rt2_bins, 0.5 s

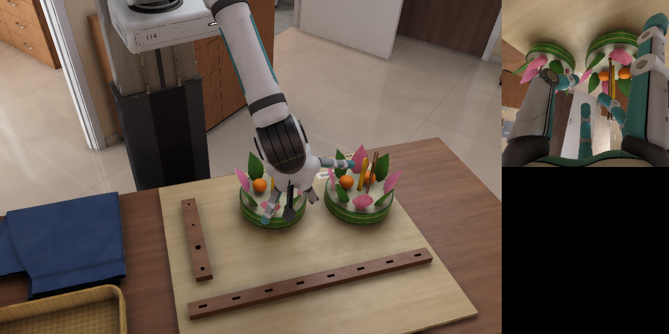R 642 106 183, -35 42 -84, -93 -9 34, 45, tips 0 -30 147, 107 -35 134, 18 25 147, -19 26 146, -107 -35 134. Base. Camera 1191 -288 818, -67 34 -67, 46 89 -1

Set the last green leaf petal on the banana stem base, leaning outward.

0 70 103 173 120 103 120 174 128 128 128 129 128 126 128 127 128 129 126 128 126 128 126 128 128 128
